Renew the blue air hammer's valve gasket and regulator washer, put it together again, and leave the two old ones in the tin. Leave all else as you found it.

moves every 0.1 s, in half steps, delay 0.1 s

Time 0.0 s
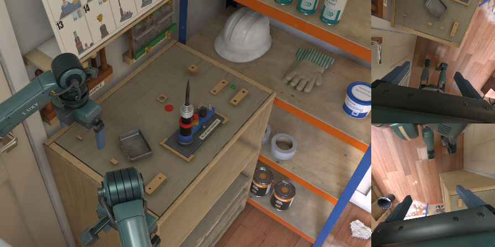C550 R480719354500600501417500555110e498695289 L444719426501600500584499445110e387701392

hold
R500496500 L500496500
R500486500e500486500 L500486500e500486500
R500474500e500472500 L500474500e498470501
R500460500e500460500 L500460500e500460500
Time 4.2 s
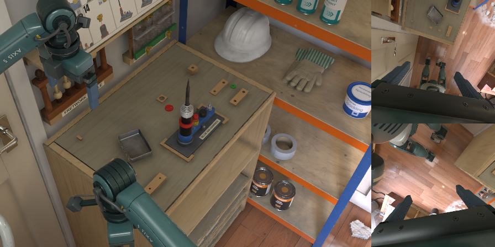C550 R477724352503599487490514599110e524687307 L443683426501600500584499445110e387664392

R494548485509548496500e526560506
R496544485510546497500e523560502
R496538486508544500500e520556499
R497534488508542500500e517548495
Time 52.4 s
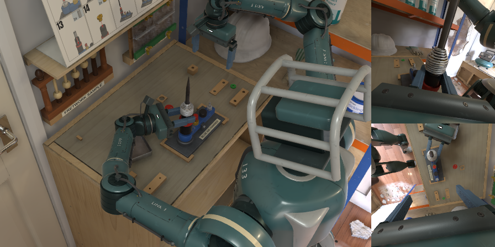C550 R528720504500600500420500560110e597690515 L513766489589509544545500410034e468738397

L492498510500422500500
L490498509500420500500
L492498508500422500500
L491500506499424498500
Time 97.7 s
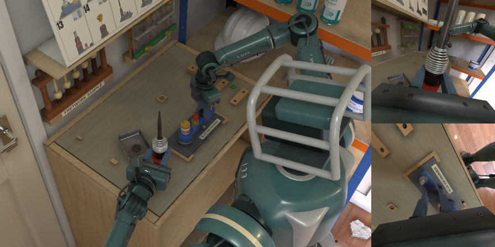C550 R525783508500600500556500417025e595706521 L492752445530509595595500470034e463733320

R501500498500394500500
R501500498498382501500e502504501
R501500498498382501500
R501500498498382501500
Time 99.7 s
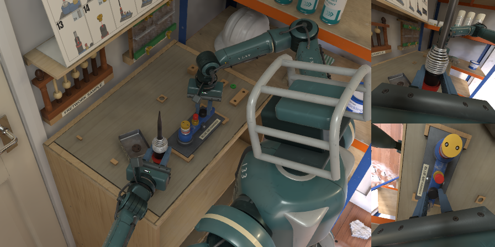C550 R525783508499600500400499505025e596713523 L492752445530509595595500470034e463733320

R499498498498382501500e500498500
R499498498498382501500
R499498498498380501500
R499498498499380502500
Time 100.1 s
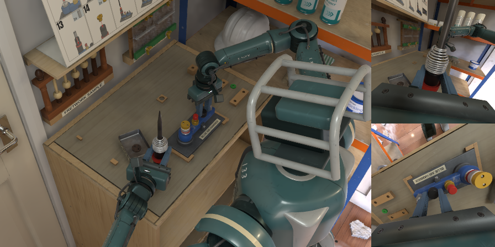C550 R525783508500600500431500428025e596713523 L492752445530509595595500470034e463733320

R499498498499390502500e504502501
R499498498499430502500
R499498498498472501500
R499498498498494501500
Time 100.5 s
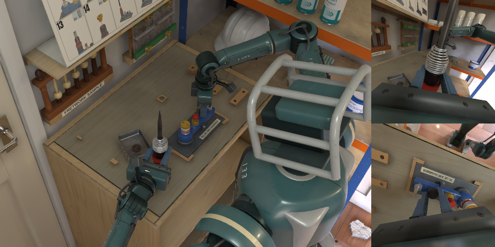C550 R525783508500600500495500400025e596714523 L492752445530509595595500470034e463733320

hold
hold
R499498498498524501510
R499498498500552500507
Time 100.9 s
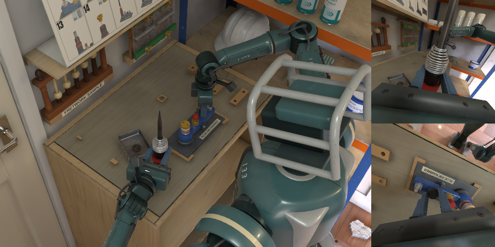C550 R525783508500600500498500400025e596714523 L492752445530509595595500470034e463733320

R502500499500584500500
R502502499500604500500e502496499
R502500499500616500500
R500498500500618500500
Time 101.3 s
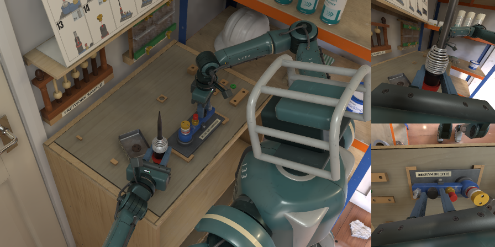C550 R525783508500600500447500415032e597714523 L492752445530509595595500470034e463733320

R500500500500618500500e498494499
R500500500499618498500
R500500500501618498500
R502500499502618499500e499492498
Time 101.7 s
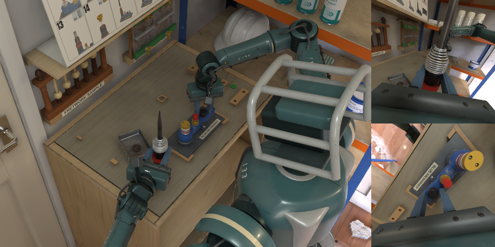C550 R525783508500600500402500483032e596713523 L492752445530509595595500470034e463733320

R502500499502618499500
R500498500500620500500
R500498500500620500500
R500500500502618499500e498492499
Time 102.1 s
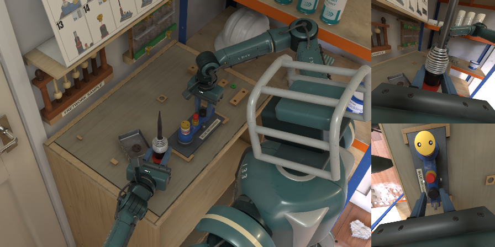C550 R525783508500600500422500563032e596712523 L492752445530509595595500470034e463733320

R502500499502618499500
R500498500502618499500
R502500499500618500500e499492498
R500500500500618500500
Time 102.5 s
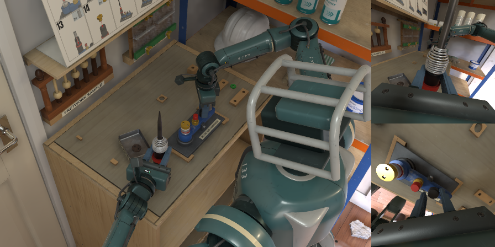C550 R525783508500600500485500599032e596711523 L492752445530509595595500470034e463733320

R500500500499618498500
R500500500501620498500
R502500499502620499500e495490497
R502498499502618499500
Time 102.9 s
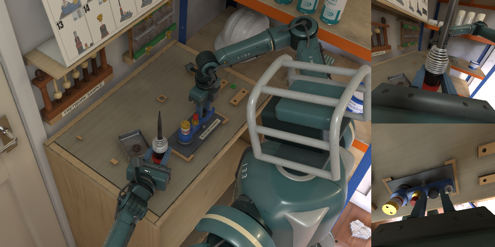C550 R525783508500600500572500569032e595710522 L492752445530509595595500470034e463733320

R502498499500618500500
R500500500500618500500
R500500500502618499500e497488497
R500500500501618498500
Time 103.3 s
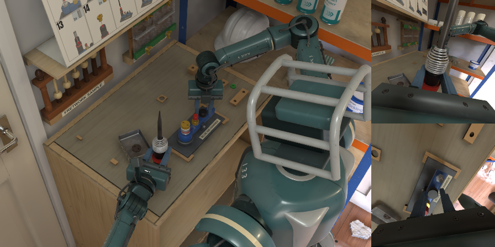C550 R525783508500600500600500492032e595708522 L492752445530509595595500470034e463733320

R500498500499620498500
R500500500500608500485
R502500499502548499500
R502500499500478500500e498496499
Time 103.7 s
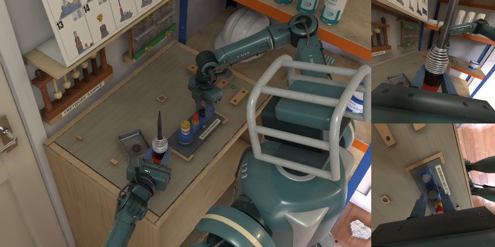C550 R525783508500600500562500421032e595707522 L492752445530509595595500470034e463733320

R502498499500424500500
R502498499498396501500
R501498498498384501500
R501498498498382501500e501506502
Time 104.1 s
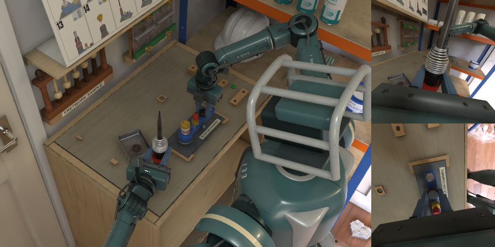C550 R525783508500600500587500452025e595707522 L492752445530509595595500470034e463733320

R501498498498380501500
R501498498499380502500
R501498498499382502500e504506501
R501498498499382502500
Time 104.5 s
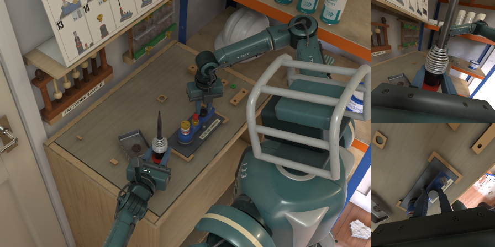C550 R525783508501600500594499534025e595709522 L492752445530509595595500470034e463733320

R501498498498382501500
R501498498498382501500e502506501
R501498498498380501500
R501498498496380501500
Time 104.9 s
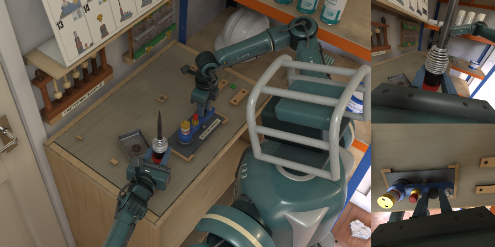C550 R525783508500600501547499588025e595710522 L492752445530509595595500470034e463733320

R501498498496382501500e502506501
R502498499496382501500
R502498499498382501500
R502498499498382501500e500502500
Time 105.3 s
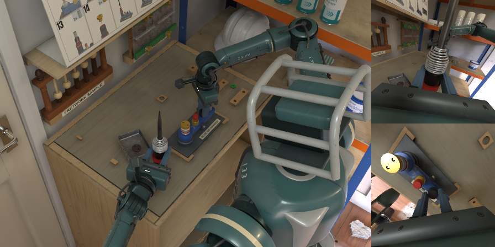C550 R525783508500600501465499594025e596711523 L492752445530509595595500470034e463733320

R502498499498380501500
R502498499498380501500
R502498499500382500500
R502498499500382500500e498502501
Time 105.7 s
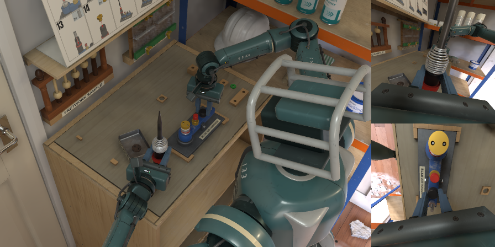C550 R525783508500600500403500525025e596713523 L492752445530509595595500470034e463733320

R500498500498382501500
R500498500498382501500
R499498498499380502500e500502500
R499498498499380502500
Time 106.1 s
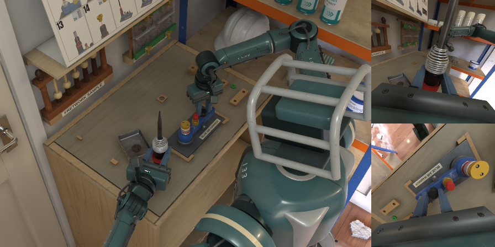C550 R525783508500600500417500445025e596714523 L492752445530509595595500470034e463732320

R499498498499382502500
R499498498499390502500
R499498498498428501500
R499498498498470501500
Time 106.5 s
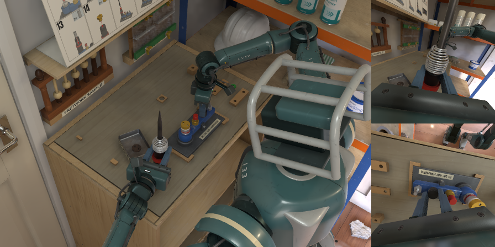C550 R525783508500600501485501401025e596715523 L492752445530509595595500470034e463732320

hold
hold
R499498498498524501510e499490498
R499498498498552501507
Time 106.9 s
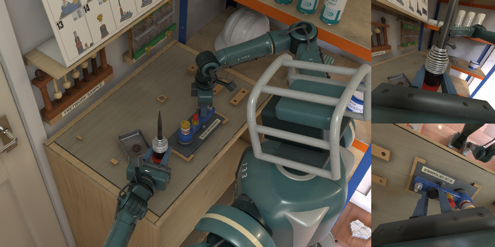C550 R525783508500600500498500400025e596715523 L492752445530509595595500470034e463732320

R499498498500582500500
R502500499500604500500
R502502499500616500500
R502500499500620500500e499492498
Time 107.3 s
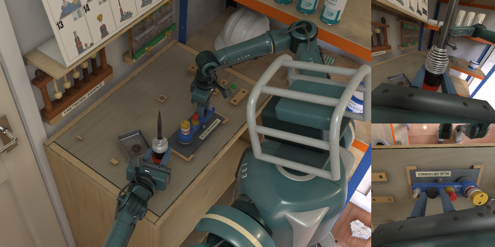C550 R525783507500600500457500410032e596714523 L492752445530509595595500470034e463733320

R502500499501618498500
R500498500501618498500
R501500502500618500500
R500500500500620500500e502494499
